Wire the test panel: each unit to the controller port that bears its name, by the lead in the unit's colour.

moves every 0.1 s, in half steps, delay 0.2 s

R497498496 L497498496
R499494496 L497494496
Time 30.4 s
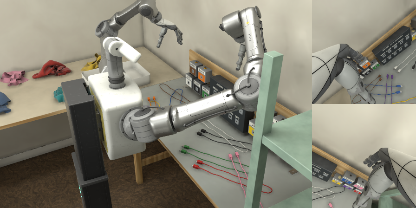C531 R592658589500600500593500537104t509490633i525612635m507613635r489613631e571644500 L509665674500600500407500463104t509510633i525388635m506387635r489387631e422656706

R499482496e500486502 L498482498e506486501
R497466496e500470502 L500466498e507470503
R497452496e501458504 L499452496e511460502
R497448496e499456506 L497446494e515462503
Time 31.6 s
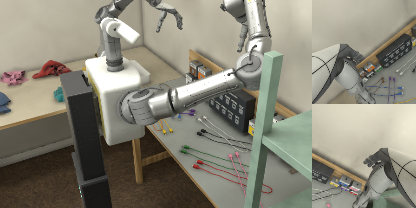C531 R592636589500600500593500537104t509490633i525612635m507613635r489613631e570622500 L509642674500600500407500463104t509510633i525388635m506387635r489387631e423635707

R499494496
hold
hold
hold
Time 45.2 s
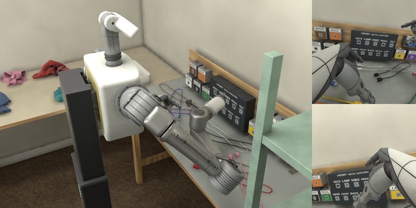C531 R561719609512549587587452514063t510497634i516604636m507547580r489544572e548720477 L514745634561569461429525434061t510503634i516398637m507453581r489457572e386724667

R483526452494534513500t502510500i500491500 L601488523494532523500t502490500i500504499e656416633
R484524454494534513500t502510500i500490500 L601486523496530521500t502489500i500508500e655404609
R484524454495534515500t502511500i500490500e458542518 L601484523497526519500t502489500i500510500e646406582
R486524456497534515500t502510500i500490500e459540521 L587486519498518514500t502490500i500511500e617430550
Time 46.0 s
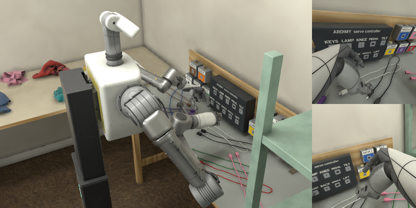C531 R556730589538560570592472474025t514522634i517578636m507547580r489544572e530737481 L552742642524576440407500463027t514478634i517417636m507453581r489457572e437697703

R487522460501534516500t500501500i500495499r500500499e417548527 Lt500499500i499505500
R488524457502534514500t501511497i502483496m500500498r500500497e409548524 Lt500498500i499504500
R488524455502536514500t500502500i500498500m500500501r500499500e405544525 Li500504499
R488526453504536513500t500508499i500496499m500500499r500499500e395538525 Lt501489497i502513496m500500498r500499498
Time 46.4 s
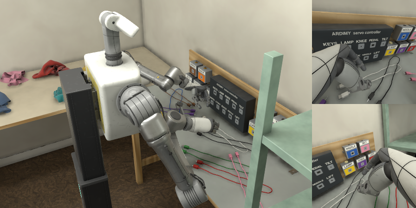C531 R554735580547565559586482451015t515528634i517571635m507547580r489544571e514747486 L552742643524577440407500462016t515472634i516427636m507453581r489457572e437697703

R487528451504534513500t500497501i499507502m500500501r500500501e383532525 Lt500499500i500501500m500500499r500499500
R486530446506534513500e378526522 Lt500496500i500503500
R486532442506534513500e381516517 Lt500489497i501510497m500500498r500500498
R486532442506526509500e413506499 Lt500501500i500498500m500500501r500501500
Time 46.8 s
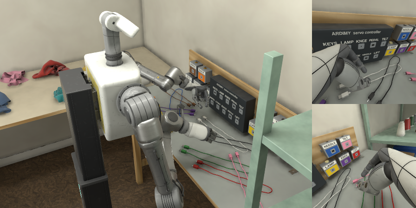C531 R552741570554569549572493431008t516533634i517567635m507547580r489543571e489753490 L552742643524577440407500462008t516467633i517434634m507453579r489456571e437697703

R487528448503518506500e448498479 Li499492502
R494516467502510502500
R498504488 Lt499503501
R500500498
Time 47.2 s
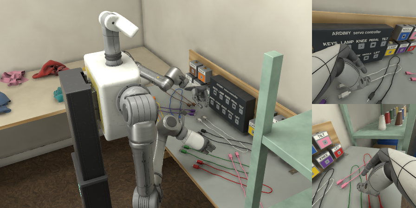C531 R549748559557571542560499420012t515531634i517570636m507547580r489544571e476754487 L552742643524577440407500462009t516467633i517432635m507453580r489457571e437697703

hold
hold
B499506501
B496517503
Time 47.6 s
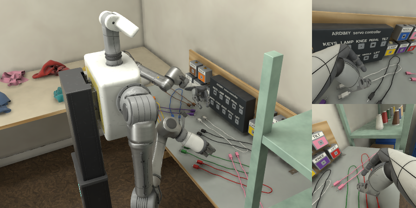C531 R549748558557570542559499420012t515531634i517570636m507547580r489544571e476754487 L552742643524577440407500462011t515469634i517430636m507453580r489457571e437697703

B493530506
B490541508
B488551510
B487557511
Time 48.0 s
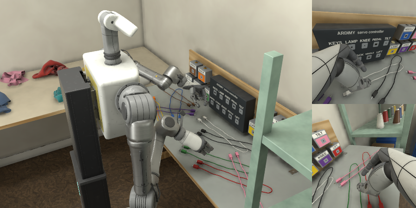C531 R545748566557570543560500420012t515531634i517570636m507547580r489544571e470754498 L546742650525577441408500461011t515469634i517430636m507453580r489457571e428697712

B486560512
B485561512
B485560512
B487556511
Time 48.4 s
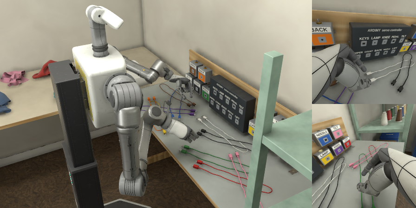C531 R529748592555571544563499422012t515531634i517570636m507547580r489544571e457754520 L528742676527577442409500458011t515469634i517430636m507453580r489457571e407697733

B489549510
B491541508
B493529506
B496517503
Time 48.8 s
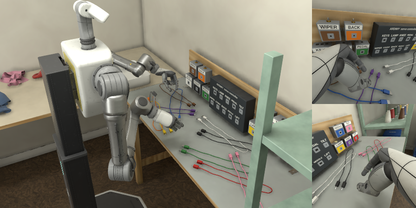C531 R514748614554571546565499424012t515531634i517570636m507547580r489544571e446754539 L510742698529576442411500455011t515469634i517430636m507453580r489457571e390697750

hold
hold
hold
L498498500
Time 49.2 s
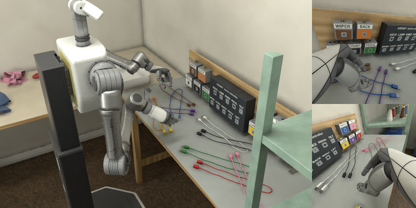C531 R510748619554570546566499425012t515531634i517570636m507547580r489544571e443754542 L505742703529576443411500455011t515469634i517430636m507453580r489457571e386697754

hold
hold
hold
hold
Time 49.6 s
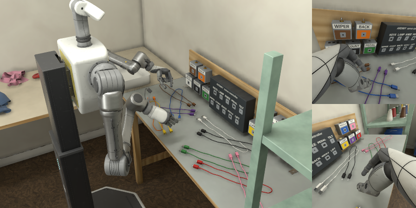C531 R510748619554570547566499425012t515531634i517570636m507547580r489544571e443754542 L506742704529577443411500455011t515469634i517430636m507453580r489457571e386697754

L522512498
L547528500
L569540502
L580548502
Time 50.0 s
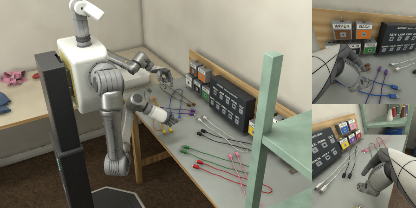C531 R510748619554570547566499425012t515531634i517570636m507547580r489544571e443754542 L509744704529577443411500455011t515469634i517430636m507453580r489457571e390700753

L588552503500498500500
L590556502502496500500
L588558503
L582562502502496500500e578530460
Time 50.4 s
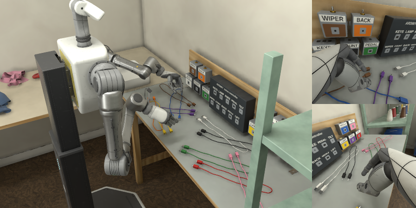C531 R510748619554571546566499425012t515531634i517570636m507547580r489544571e443754542 L527755705529576442411499455011t515469634i517430636m507453580r489457571e407708747

L565558501
L547552500502496498500
L524542500
L508532499
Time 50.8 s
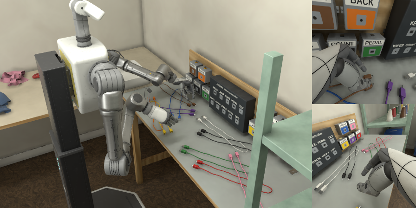C531 R510748619554571546566499425012t515531634i517570636m507547580r489544571e443754542 L543768705530577443412500453011t515469634i517430636m507453580r489457571e420713739

L497518496
L493508495
L493502495
hold
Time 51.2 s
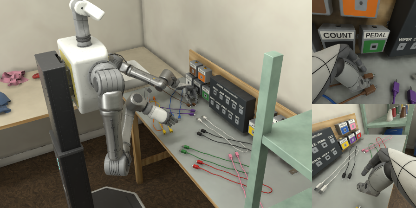C531 R510748619554570547566499425012t515531634i517570636m507547580r489544571e443753542 L545774705531577444412500452011t515469634i517430636m507453580r489457571e421717736

Lt500502501
hold
Lt500501501i500502500
Lt500497500i500506500
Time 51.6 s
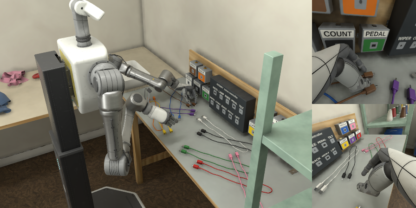C531 R510748619554570547566500425012t515531634i517570636m507547580r489544571e443753542 L544774705531577444412501452010t516467634i517430636m507453580r489457571e421717736

Lt501496500
Lt501495500i501506500
Lt501496500i501506500
Lt500500499i500503500
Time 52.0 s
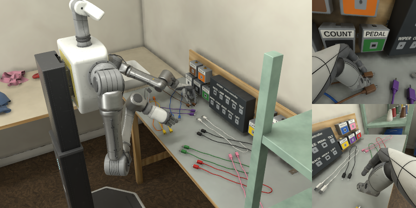C531 R510748619554570547566499425012t515531634i517570636m507547580r489544571e443754542 L544774705531577444412500452005t516465634i517435636m507453580r489457571e421717736

Lt501486495i502515494m500500498r500499499
Lt503472488i505527486m500500496r500500497
L498496498t505462482i508535480
L491480504t505462482i507534481m500500497r500500497
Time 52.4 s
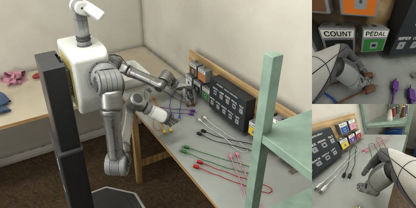C531 R510748619554570547566499425012t515531634i517570636m507547580r489544571e443754542 L544775705531577444412500452002t516464634i517439635m507453579r489457570e421717736

L485460505500498502500t503470487i505527486m500500497r500500497
L474446490499486504500t502478492i504520491m500500497r500500497
L469442473495474507500t501483495i502515494m500500497r500499497
L469448461495466507500t502480493i501519492m500500497r500499497e476536478
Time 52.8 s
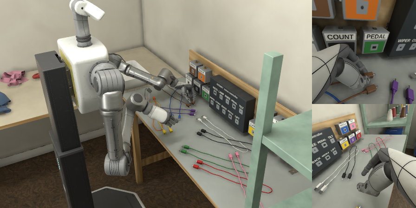C531 R510748619554570547566500425012t515531634i517570636m507547580r489544571e443753542 L542769706531577444413500450001t516463634i518439635m507453575r489457566e417716739

L475456452495464507500t503476491i501523489m500500497r500499497
L483464448493464507500t504472488i505526487m500500497r500499497
L489468447493464507500t504468486i506530485m500500497
L491474449493462507500t505465483i507533482m500499497r500499498
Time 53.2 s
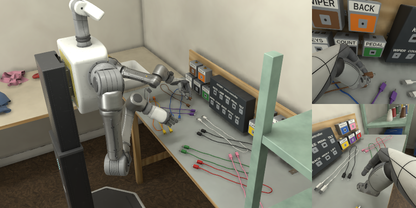C531 R510748619554570547566499425012t515531634i517570636m507547580r489544571e443754542 L536759698541577450428493431001t516463634i517439635m507453571r489456562e413725732

L495476450493462507500t505463482i507534481r500498499
L500480451491462508500t505464482e541532442
L502484455491464506500t505464482
L507486458491464506500t505464482
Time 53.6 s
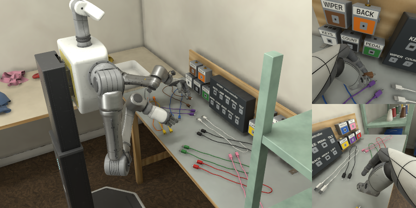C531 R510748619554570547566499425012t515531634i517570636m507547580r489544571e443754542 L535754689549576458450485414001t516462634i518439635m507452568r489454560e419733720

L509486460491462506500t505464482
L512488463492462503500t505464482
L514490465492464501500t505464482e547510435
L517490469490464502500t505464482e548504437
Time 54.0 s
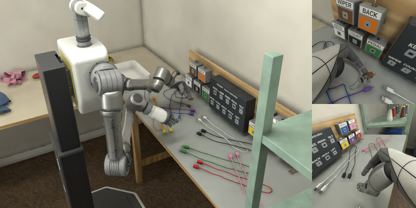C531 R510748619554570547566500425012t515531634i517570636m507547580r489544571e443754542 L537751681557576467476477406001t517462634i518439635m507451568r489453560e428738706

L517492473490462502500t504467485i506532483e547502435
L521496478490462502500t504473488i505527487
L525498479490462502500t503476491i504523490
L527502483490464500500t502484495i502516494m500500499r500500499
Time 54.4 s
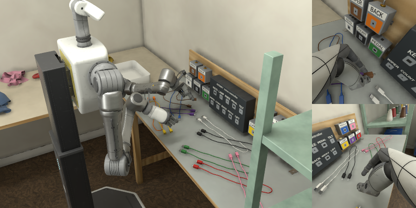C531 R510748619554570547566500425012t515531634i517570636m507547580r489544571e443754542 L541749675563574479503470405001t517462634i518439635m507451568r489453560e437739692

L528506489491464497500t503480493i504520492
L532510494491464497500t502483494i503516493e540482452
L534514498491464497500t502483494e546474472
L539524503493470497500t503480492i502520491m500500501r500500501e546468496
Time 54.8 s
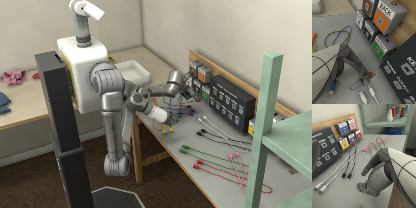C531 R510748619554570547566500425012t515531634i517570636m507547580r489544571e443754542 L548750673568573491528463411001t516462634i519438636m507451567r489453559e446736680

L543532511493478497500t504476490i504524489e541468505
L535530514496488499500t504473489i504528487e532472511
L524524512t505470487i504531484e520480509
L512512508t505467484i507534482e509490505
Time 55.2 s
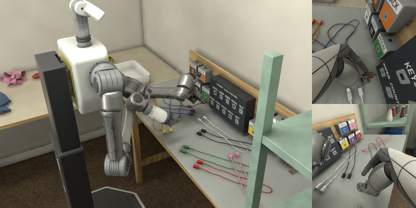C531 R510748619553570547566500425012t515531634i517570636m507547580r489544571e443754542 L557756675570571501544458421001t517462633i518438635m507451568r489453560e454730680

Lt505465482i507535480e502498502
Lt505468485i507533483
Lt504476490i505526488m500499499r500500499
Lt503484495i503518493
